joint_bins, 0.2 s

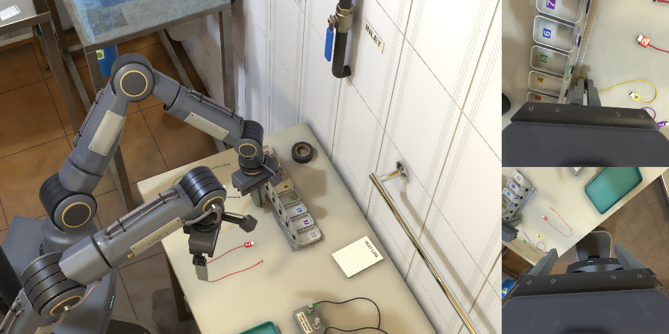R joints -46 41 -4 53 -12 100 43, 440 69 302, 0 0 -100, 0 -100 0, 110. L joints 41 31 23 93 -28 50 -51, 483 388 15, 13 -12 -98, -69 -73 0, 6. Torso joints 423. Camera 690 -678 1711, -12 56 -82, 98 19 -1

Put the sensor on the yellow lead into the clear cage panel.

128 128 128 128 128 128 128 255 128 128 128 127 128 129 128 1 128
